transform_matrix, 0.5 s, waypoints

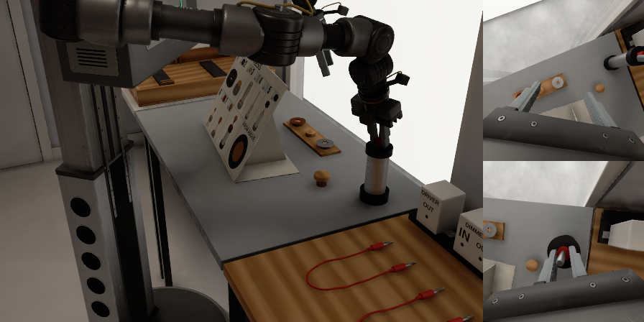R 618 128 170, 16 27 -95, 87 -50 0, 23. L 440 355 268, 34 3 -94, 9 -100 0, 84. Base. Camera 689 -1084 748, -30 83 -47, 95 32 -2
right matrix: 0.473 0.867 0.158 0.618 0.823 -0.498 0.271 0.128 0.314 0.002 -0.949 0.170; gripper: 0.023
left matrix: 0.937 0.086 0.339 0.440 0.081 -0.996 0.029 0.355 0.341 0.001 -0.940 0.268; gripper: 0.084
base: 0.000 0.000 0.000

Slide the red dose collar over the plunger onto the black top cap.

right matrix: 0.473 0.867 0.158 0.619 0.823 -0.499 0.271 0.127 0.314 0.002 -0.949 0.171; gripper: 0.062
left matrix: 0.937 0.087 0.340 0.441 0.082 -0.996 0.029 0.354 0.341 0.000 -0.940 0.268
